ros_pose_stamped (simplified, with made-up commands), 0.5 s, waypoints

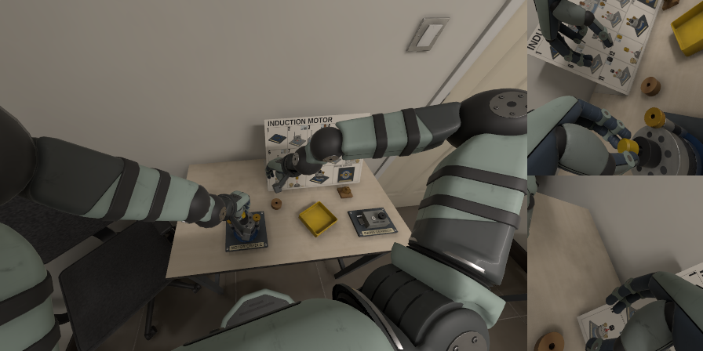R 464 -162 173, 0 0 -100, 96 29 0, 40, tips 12 13 104, 20 66 106, 5 65 105, -8 34 56. L 395 -31 139, 0 1 -100, -77 63 0, 12, tips 13 -25 105, 20 -49 106, 5 -50 105, -8 -34 54. Base. Head -16 51. Camera 127 -23 646, 61 -18 -78, -28 -96 0
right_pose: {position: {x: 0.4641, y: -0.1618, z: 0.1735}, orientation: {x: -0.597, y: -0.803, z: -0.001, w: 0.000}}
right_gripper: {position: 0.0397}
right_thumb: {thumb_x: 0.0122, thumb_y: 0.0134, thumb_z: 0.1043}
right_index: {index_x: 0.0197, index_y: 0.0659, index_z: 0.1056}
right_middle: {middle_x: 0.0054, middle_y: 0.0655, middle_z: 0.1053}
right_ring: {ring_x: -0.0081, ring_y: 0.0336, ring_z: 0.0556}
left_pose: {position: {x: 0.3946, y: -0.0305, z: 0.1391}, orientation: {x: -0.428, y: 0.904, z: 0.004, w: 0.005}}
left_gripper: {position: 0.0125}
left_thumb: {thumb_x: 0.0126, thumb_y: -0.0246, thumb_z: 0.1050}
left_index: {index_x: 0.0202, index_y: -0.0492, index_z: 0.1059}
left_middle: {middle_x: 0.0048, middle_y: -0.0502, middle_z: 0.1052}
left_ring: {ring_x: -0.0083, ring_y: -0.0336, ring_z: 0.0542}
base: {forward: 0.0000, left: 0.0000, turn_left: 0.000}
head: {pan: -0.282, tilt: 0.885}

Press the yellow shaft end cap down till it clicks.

right_thumb: {thumb_x: 0.0124, thumb_y: 0.0136, thumb_z: 0.1043}
right_index: {index_x: 0.0197, index_y: 0.0664, index_z: 0.1056}
right_ring: {ring_x: -0.0081, ring_y: 0.0336, ring_z: 0.0558}
left_pose: {position: {x: 0.3946, y: -0.0303, z: 0.1443}, orientation: {x: -0.428, y: 0.904, z: 0.004, w: 0.005}}
left_gripper: {position: 0.0000}
left_thumb: {thumb_x: 0.0129, thumb_y: -0.0287, thumb_z: 0.1042}
left_index: {index_x: 0.0196, index_y: -0.0465, index_z: 0.1051}
left_middle: {middle_x: 0.0048, middle_y: -0.0491, middle_z: 0.1046}
left_ring: {ring_x: -0.0083, ring_y: -0.0336, ring_z: 0.0540}
